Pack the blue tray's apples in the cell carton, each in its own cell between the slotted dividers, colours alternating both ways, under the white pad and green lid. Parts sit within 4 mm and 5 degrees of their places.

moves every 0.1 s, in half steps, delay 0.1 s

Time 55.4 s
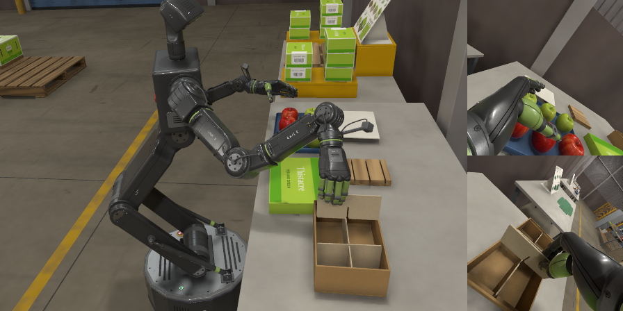C530 R560667481497599489502489401000t515540624i521554626m504552625r487549622l472550610e498664525 L543672676542521412410518462096t515512623i521394624m504394625r487393622l472396602e438699738

R499496502i500488495m500499500r501496498
hold
hold
R497506503
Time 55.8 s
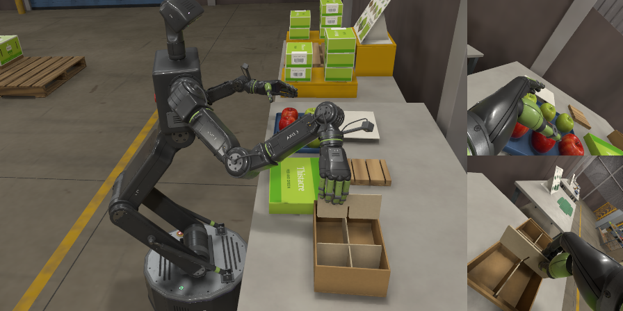C530 R560667481497599489502489401000t515540624i522553625m504552625r487549622l472550610e498663525 L543672676542521412410518462096t515512623i521394624m504394625r487393622l472396602e438699738

R496514501500498500500
R498516501
R499514502
R499512502
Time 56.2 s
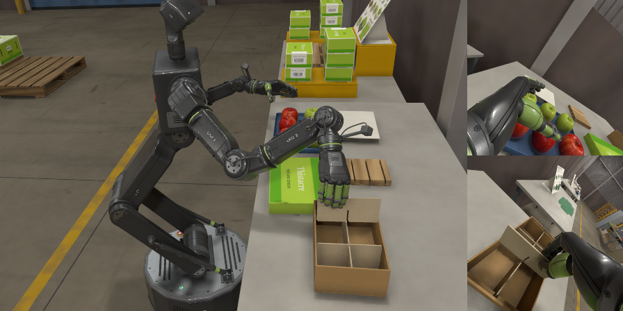C530 R560671481497599489503489401000t515539624i522553625m504552625r487549622l472550610e497665525 L543672676542521412410519462096t515512623i521394624m504394625r487393622l472396602e438699738

R499512502
R497512503
R496510501
R498504501
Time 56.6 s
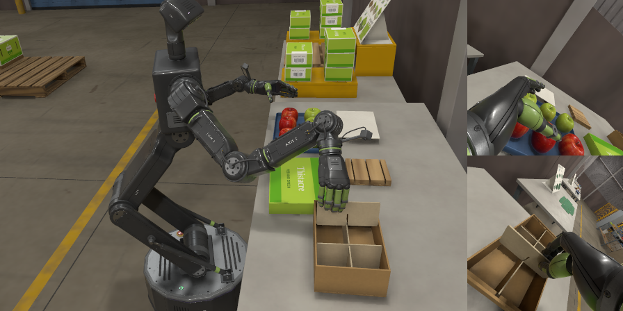C530 R560674482497599489503489401000t515539624i522553625m504552625r487549622l472550610e496667525 L543672677542521412410518462096t515512623i521394624m504394625r487393622l472396602e438699738

R499500502
R499498502
hold
hold
R498482501
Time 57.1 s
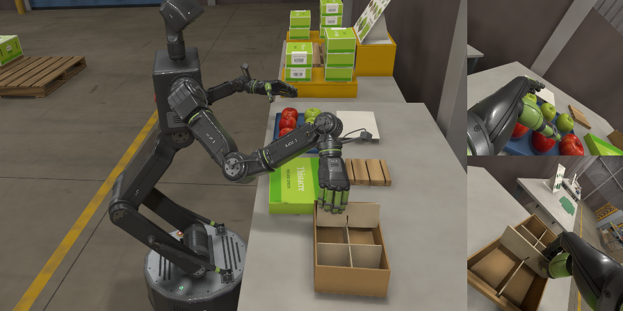C530 R560675481497599489503489401000t515539624i522553625m504552625r487549622l472550610e496668526 L543672677542521412410519462096t515512623i521394624m504394625r487393622l472396602e438699738

R499468502
R497466503
R497472503t500515494m500498499
R498478501
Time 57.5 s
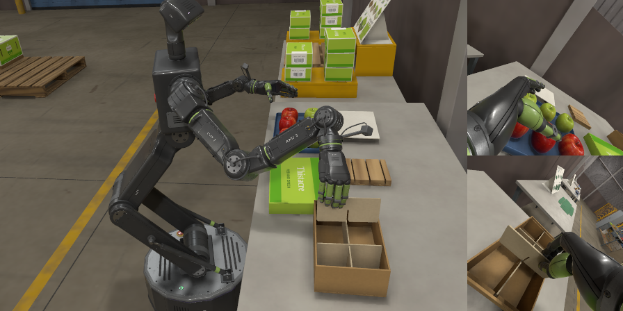C530 R560669482497599489503489401000t515539624i522553625m504552625r487549622l472550610e497665525 L543672677542521412410519462096t515512623i521394624m504394625r487393622l472396602e438699738

R498486501
hold
R499496502
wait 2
R499504502502504499500
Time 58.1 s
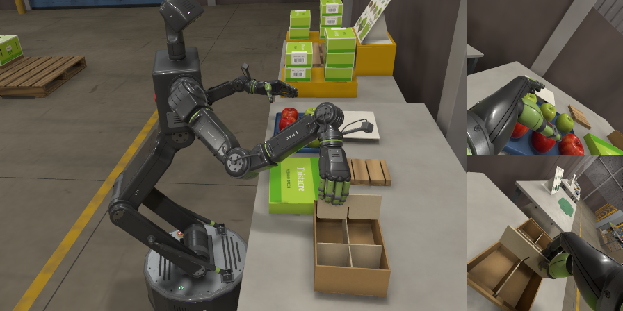C530 R560667481497599489503489401000t516539624i522553625m504552625r487549622l472550610e498664525 L543672676542521412410518462096t515512623i521394624m504394625r487393622l472396602e438699738

R498514501502506499500
R498516501
R496514501
R497512503500500500500
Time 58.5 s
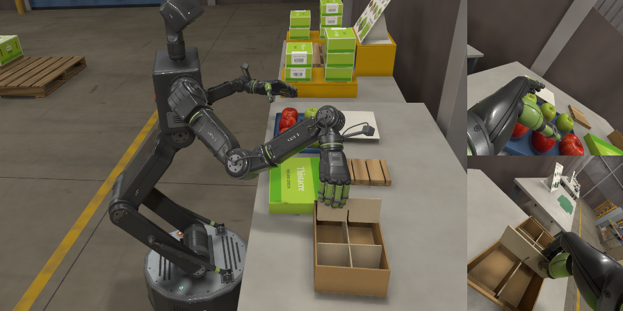C530 R561670481497599490500490400000t516539624i522553625m504552625r487549622l472550610e498665526 L543672676542521412410518462096t515512623i521394624m504394625r487393622l472396602e438699738

R499512502
R499510502
R496508501
R496504501
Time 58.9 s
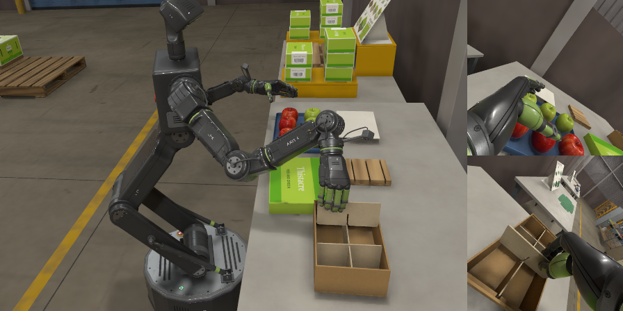C530 R561674481497599490500490400000t516539624i522553625m504552625r487549622l472550610e497667526 L543672676542521412410519462096t515512623i521394624m504394625r487393622l472396602e438699738

R498500501
R499498502
hold
hold
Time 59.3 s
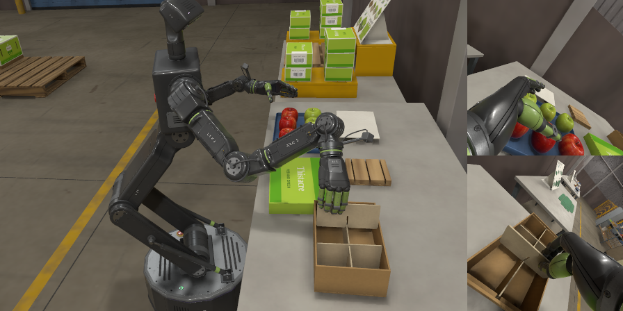C530 R560675481497599490500490400000t516539624i522553625m504552625r487549622l472550610e497667526 L543672676542521412410518462096t515512623i521394624m504394625r487393622l472396602e438699738

hold
R498482501
R498468501
R499466502
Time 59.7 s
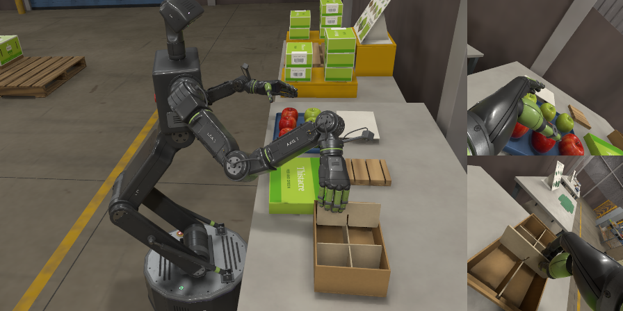C530 R561673481497599490500490400000t516539624i522553625m504552625r487549622l472550610e497667526 L543672676542521412410518462096t515512623i521394624m504394625r487393622l472396602e438699738

R499472502
R499480502
R498486501
hold
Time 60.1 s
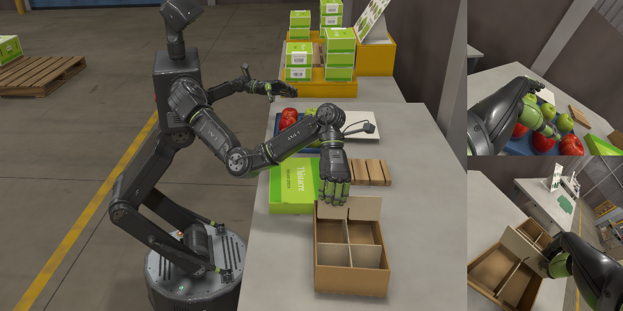C530 R561668481497599490500490400000t516539624i522553625m504552625r487549622l472550610e499664526 L543672677542521412410518462096t515512623i521394624m504394625r487393622l472396602e438699738

R497496503
hold
hold
R497504505
R497512505
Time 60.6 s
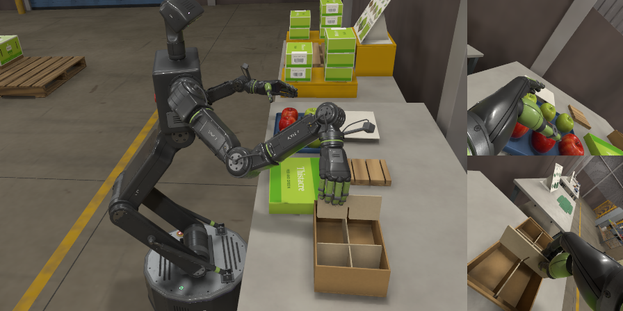C530 R560668481497599490500490400000t516539624i522553625m504552625r487549622l472550610e499663526 L543672676542521412410519462096t515512623i521394624m504394625r487393622l472396602e438699738

R497514503
R498512501
R498512501
R499512502501500502500
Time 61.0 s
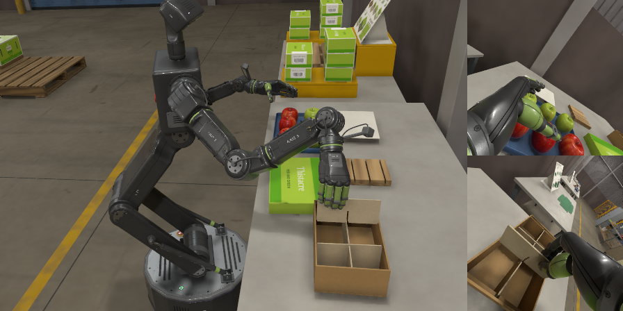C530 R560671481497599490500490400000t516539624i522553625m504552625r487549622l472550610e498666526 L543672676542521412410518462096t515512623i521394624m504394625r487393622l472396602e438699738

R499510502t501515495i498488495r501495497
R496508501
R496504501
Rt500516494r501497498
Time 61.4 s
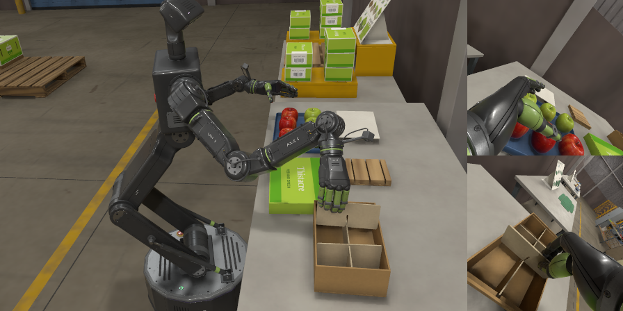C530 R560674481496599491501491400000t516539624i522553625m504552625r487548621l472550610e498667526 L543672676542521412410518462096t515512623i521394624m504394625r487393622l472396602e438699738

R499498502
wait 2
Rm501498499r500498499
R497494503
R497482503e500488494
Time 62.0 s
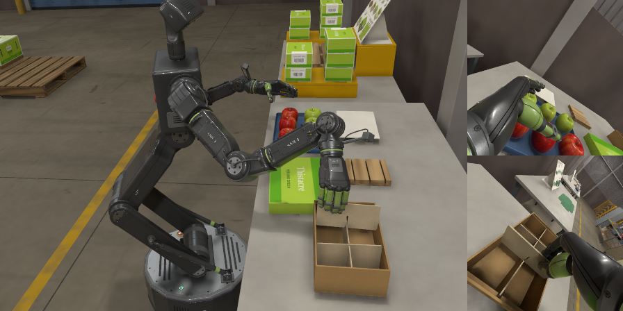C530 R560675482496599491501491400000t516539624i522553625m504552625r488548621l472550610e498667526 L543672676542521412410518462096t515512623i521394624m504394625r487393622l472396602e438699738

R498470501
R498466501
R499470502
R499478502
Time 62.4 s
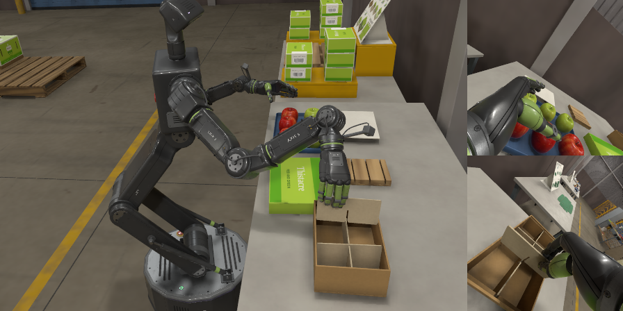C530 R560669481496599491500491400000t516539624i522553625m505552625r487549621l472550610e498664525 L543672676542521412410519462096t515512623i521394624m504394625r487393622l472396602e438699738

R499486502
hold
hold
hold
R496506499505500494500
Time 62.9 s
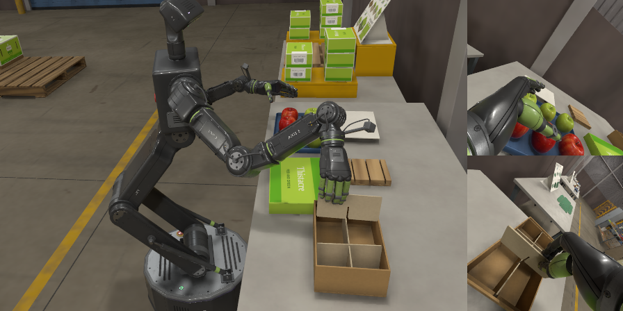C530 R560667482496599491500491400000t516539624i522553625m505552625r487549621l472550610e499663526 L543672676542521412410518462096t515512623i521394624m504394625r487393622l472396602e438699738

R494514495508498491500
R494516495
R496514499
R497514503
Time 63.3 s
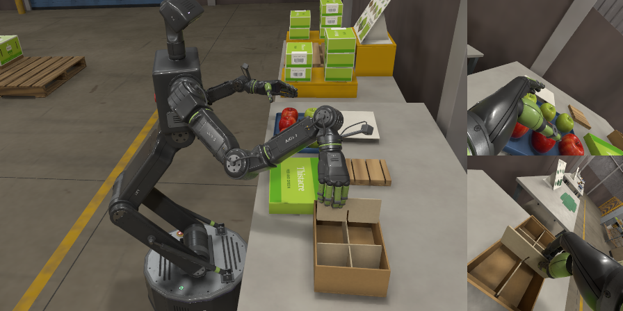C530 R560670481500600494501494400000t516539624i522553625m505552625r487549621l472550610e498665525 L543672676542521412410519462096t515512623i521394624m504394625r487393622l472396602e438699738

R499512502m500499500
R499512502
R499510502
R499506502
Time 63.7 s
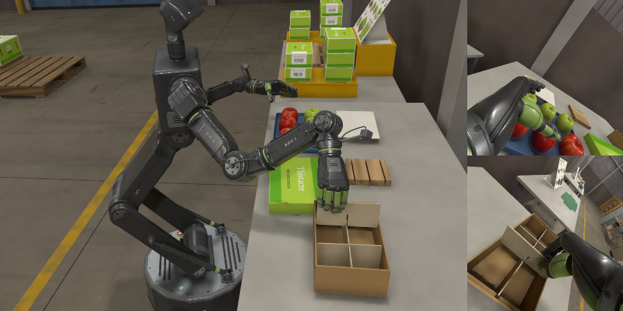C530 R560674481499600494501494400000t516539624i522553625m505552625r487549621l472550610e496667525 L543672677542521412410519462096t515512623i521394624m504394625r487393622l472396602e438699738

R498502501
hold
hold
R497508503498498499500
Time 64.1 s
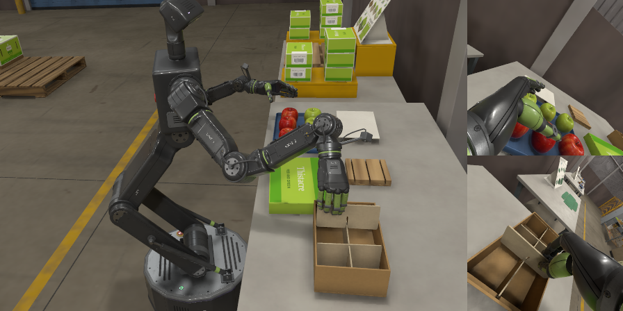C530 R560675481500600494501494400000t516539624i522553625m505552625r487549621l472550610e496667525 L543672676542521412410518462096t515512623i521394624m504394625r487393622l472396602e438699738

R497520503498496499500
R499530502
R498536501
R498540501
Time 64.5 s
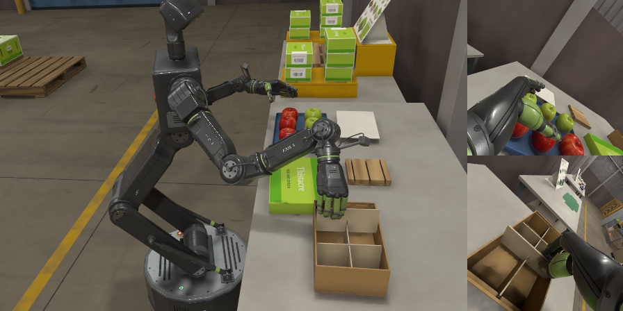C530 R560679481500600493503493400000t516539624i522553625m505552625r487549621l472550610e494670526 L543672676542521412410518462096t515512623i521394624m504394625r487393622l472396602e438699738

R498538501
R497532503
R497524503
R498512501
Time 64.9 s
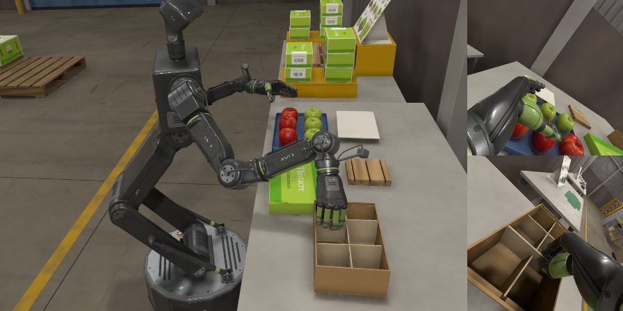C530 R560689481500600493503493400000t516539624i522553625m505552625r487549621l472550610e492674527 L543672676542521412410518462096t515512623i521394624m504394625r487393622l472396602e438699738

R498504501
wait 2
Rt500512495i499491496r501498499
R499498502t500504499i499497499m500499500r500499500
R499500502t500499500i500501500m500501500r500501500l500501500
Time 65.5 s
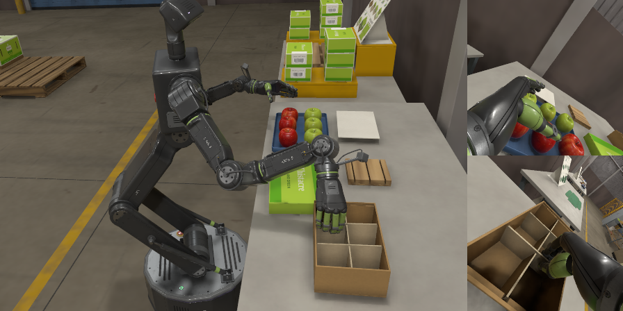C530 R560691481500600493503493400000t516539624i522553625m505552625r487549621l472550610e491675527 L543672676542521412410519462096t515512623i521394624m504394625r487393622l472396602e438699738

Rt500497500i500503500m500504500r500503500l500504500
R499500502t500495500i501505500m500506500r500504499l500505500
Rt499483499i500516500m500513499r500519501l500523500
R498500501t499486500i500516500m500514500r500516501l500520500
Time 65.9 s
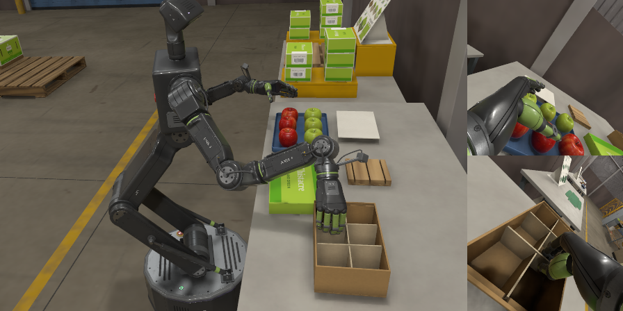C530 R560691481500600493503493400005t516536624i522556625m505555625r487551621l472553609e491676527 L543672676542521412410519462096t515512623i521394624m504394625r487393622l472396602e438699738

R498494501i499511500m499512500r501512500
R499468502t500498500r500507500
R499438502r500505500
R500412506498498499500m500501500e519460486
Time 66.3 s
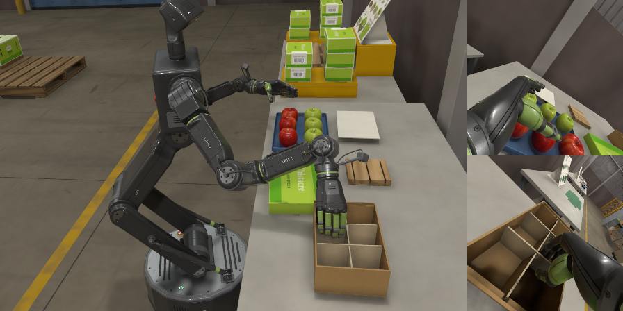C530 R560689481500600493503493400033t515522624i521571626m504570625r488568621l472573610e492675527 L543672676542521412410518462096t515512623i521394624m504394625r487393622l472396602e438699738

R504402513496496499500e521456487
R514420538487486500500
R526450563480476498500
R533474576478472496500
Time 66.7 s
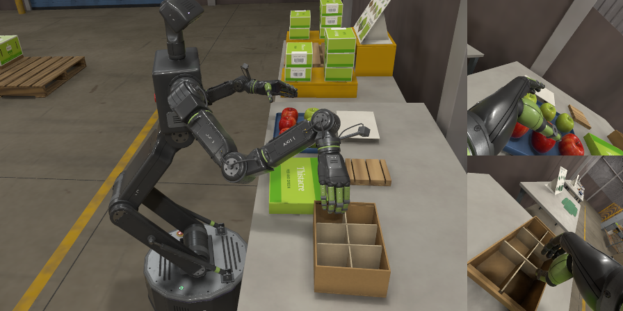C530 R562671484501599488508488401033t515523624i521571626m504571625r487572622l472573610e496667525 L543673676542521412410518462096t515512623i521394624m504394625r487393622l472396602e438699738

R532486576475472495500
R529490575475472495500
R525492576477472494500
R523492575479472492500
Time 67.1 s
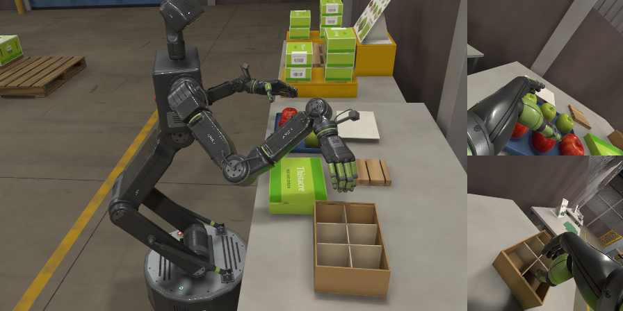C530 R570667500509595471528470409033t515523624i521571626m504571625r488572622l472573610e496672528 L543672677542521412410518462096t515512623i521394624m504394625r487393622l472396602e438699738

R520492573478472490500
R516492573479472487500e485514500
R514494573479472487500
R511496572479472487500
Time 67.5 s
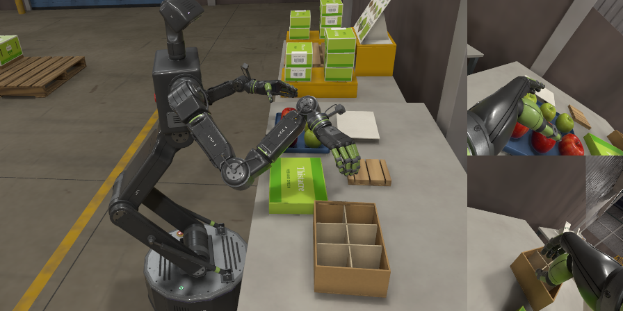C530 R575665516523588459544453423033t515523624i521571626m504571625r488572622l472573610e494676529 L543672677542521412410518462096t515512623i521394624m504394625r487393622l472396602e438699738

R511496572481472487500
R509494570483470484500
R505496572483470484500
R502498575485468486500e482508495
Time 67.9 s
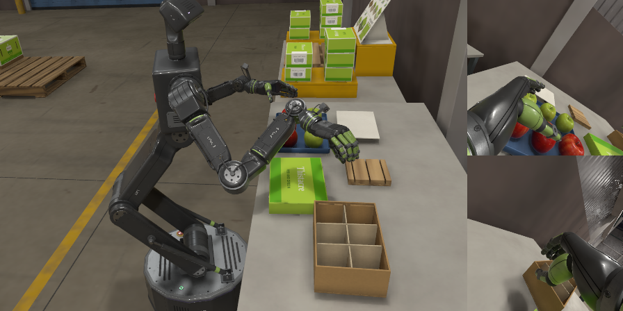C530 R578665532541578453553438443033t515523624i521571626m504571625r488572622l472573610e490680530 L543672677542521412410518462096t515512623i521394624m504394625r487393622l472396602e438699738

R499498580490466488500e484504495
R497496580493466492500e486506496
R494496583496464493500e489506499
R490498585499462498500e493504498
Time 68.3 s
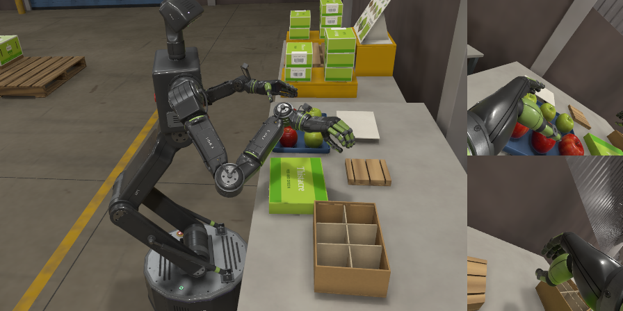C530 R579664550559570459559428463033t515523624i521571626m504571625r488572622l472573610e487681529 L543672677542521412410519462096t515512623i521394624m504394625r487393622l472396602e438699738

R488498583501462504500e498500499
R485498582502464508500e504496501
R483498581503466511500e511494501
R479498575505466517500
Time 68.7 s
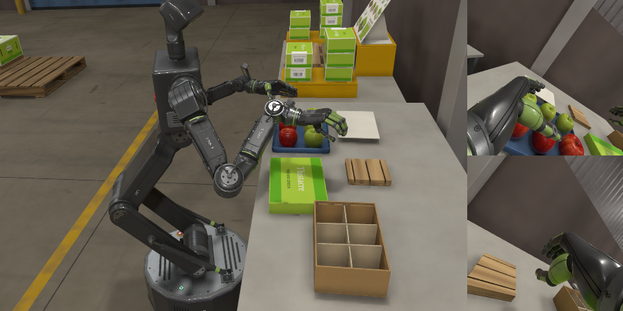C530 R577664569567571477568430481033t515523624i521571626m504571625r488572622l472573610e487682529 L543672677542521412410519462096t515512623i521394624m504394625r487393622l472396602e438699738

R477500570504468522500
R478500565503470522500
R478500565501470525500
R474498564501472525500
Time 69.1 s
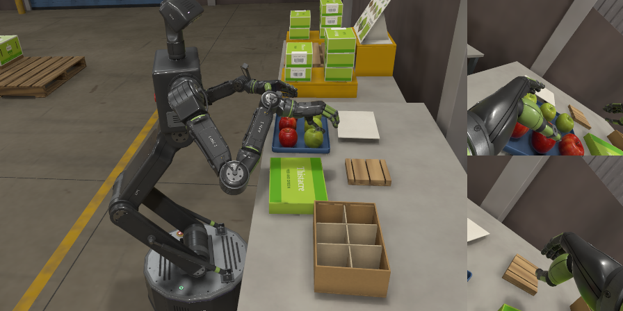C530 R572665586559581494581441497033t515523624i521571626m504571625r488572622l472573610e492680531 L543672677542521412410518462096t515512623i521394624m504394625r487393622l472396602e438699738

R471500563499472525500
R469502564497472526500
R469502562497472526500
R465502563495472526500
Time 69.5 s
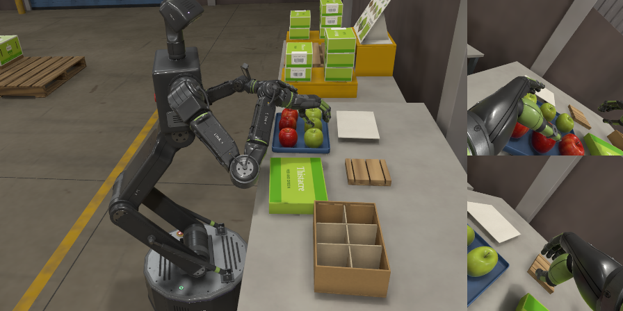C530 R566666600542591504589458516033t515523624i521571626m504571625r488572622l472573610e500678537 L543672677542521412410518461096t515512623i521394624m504394625r487393622l472396602e438699738

R463504564495472525500
R461504564492472523500
R457504563491472524500
R455504564491472524500e541478538
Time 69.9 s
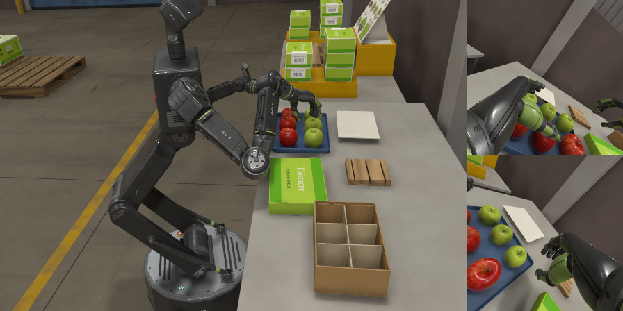C530 R557668614522597506590477537033t515523624i521571626m504571625r488572622l472573610e509676546 L543673677542521412410518461096t515512623i521394624m504394625r487393622l472396602e438699738

R457504559492474521500e538468528
R473502533493484512500e522476512
hold
R498498499
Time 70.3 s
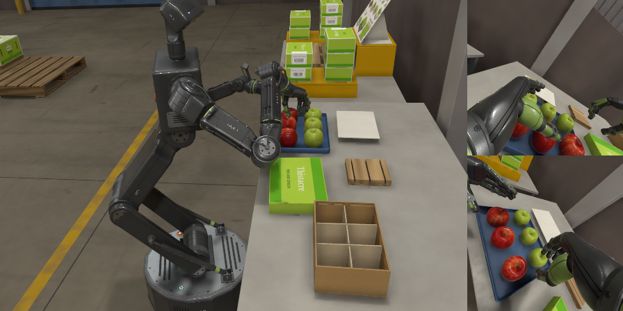C530 R548670626507600502584493554033t515523624i521571626m504571625r488572622l472573610e517670552 L543673677542521412410518461096t515512623i521394624m504394625r487393622l472396602e438699738

hold
hold
hold
R499498498
R499500496
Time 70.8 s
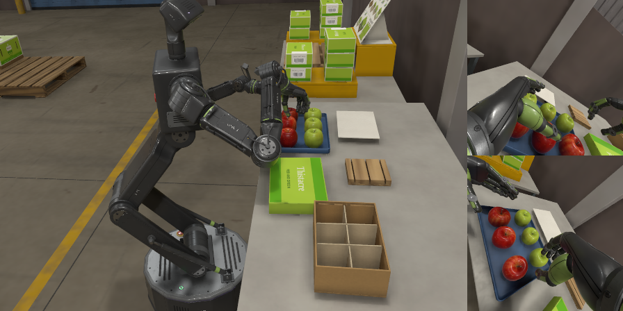C530 R548670626507600502584493554033t515523624i521571626m504571625r488572622l472573610e517670552 L543673677542521412410518462096t515512623i521394624m504394625r487393622l472396602e438699738

hold
hold
hold
R485520519498492507500
R473540535495486512500
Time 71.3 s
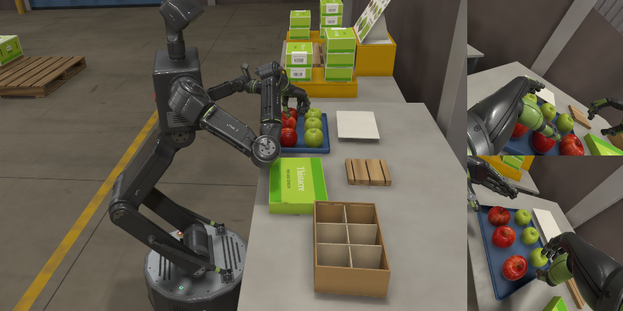C530 R548670626507600502584493554033t515523624i521571626m504571625r488572622l472573610e517670552 L543673677542521412410518462096t515512623i521394624m504394625r487393622l472396602e438699738

R479546527497490509500
R492542509499496502500
R498532499
R497520497500500500500
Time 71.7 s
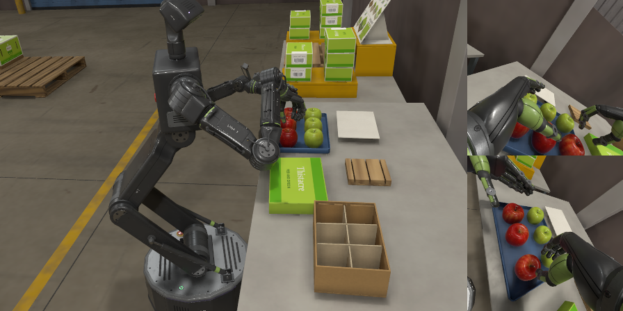C530 R545680631500600500580500560033t515523624i521571626m504571625r488572622l472573610e515675554 L543673677542521412410518461096t515512623i521394624m504394625r487393622l472396602e438699738

R498510499
hold
hold
hold
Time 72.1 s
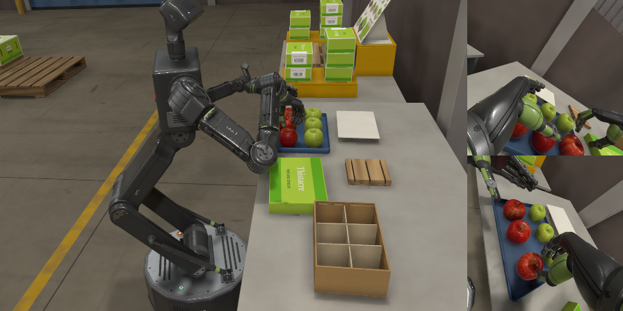C530 R545683631500600500580500560033t515523624i521571626m504571625r488572622l472573610e514676553 L543673677542521412410518462096t515512623i521394624m504394625r487393622l472396602e438699738

R498498499
Rt499496501i499505501m500496498r500499499
Rt500486502i498516502m501483487r501487493l501494499
Rt500474501i496526500m501474469r502471475l505476489
Rt500471498i495527497m502478460r502470455l507466469
Rt500478497i496519496m501491468r502484458l505474455
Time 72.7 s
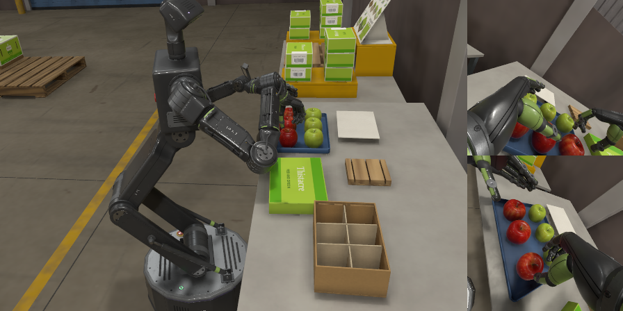C530 R545683631500600500580500560046t515509626i519587628m505553610r488556612l474564607e514676553 L543673677542521412410518462096t515512623i521394624m504394625r487393622l472396602e438699738

Rm501499481r501496475l501491464
Rm500500491r500500492l500499484
Rr500500498l500501496
Rr500501496l500500497
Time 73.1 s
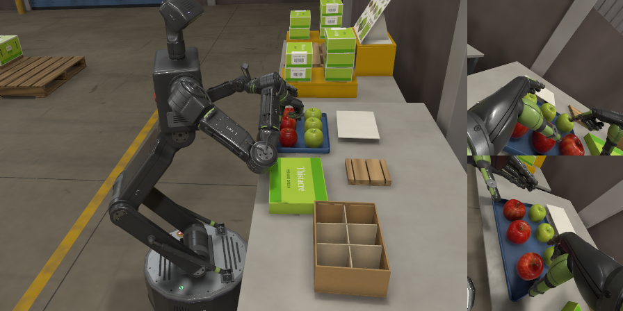C530 R545683631500600500580500560072t515488623i515606624m506544576r490539571l479539562e514676553 L543673677542521412410518462096t515512623i521394624m504394625r487393622l472396602e438699738

Rr500500498l500500498
Rr500500498l500500498
Rr500500498
hold
Rr500501499
hold
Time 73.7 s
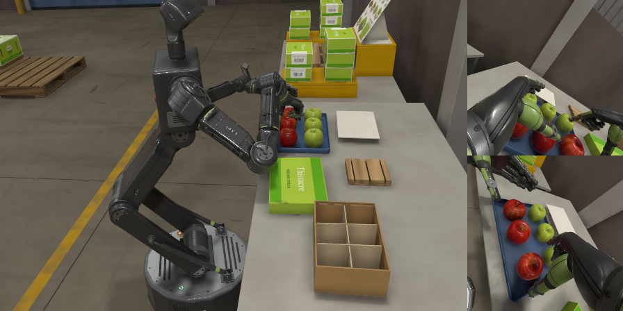C530 R545683631500600500580500560072t515488623i515606624m506543575r490540566l478539559e514676553 L543673677542521412410518462096t515512623i521394624m504394625r487393622l472396602e438699738

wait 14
R498516501t500506502i500493502
R498532501t500511503i500488503m500500499r500500499
R498538501t500508501i500493501
R498538501t500507501i500494501
